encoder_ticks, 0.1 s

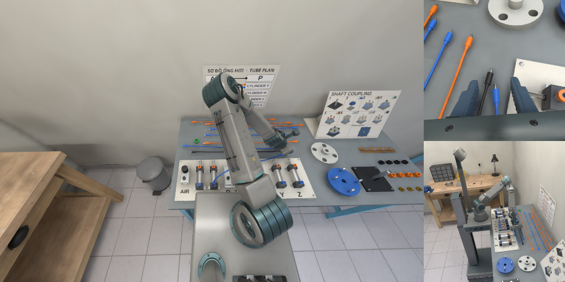R joints -26 59 -56 134 -14 -17 -97, 432 -281 81, 21 -67 -71, -95 -31 1, 45. Torso joints 608. Base. Head 0 54. Camera -4 150 760, 58 0 -81, 0 -100 0
1750,2720,1415,3569,1888,1859,942,45,608,0,0,2048,2048,2667

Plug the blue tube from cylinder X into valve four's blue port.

1755,2762,1435,3564,1943,1830,927,45,608,0,0,2048,2048,2666
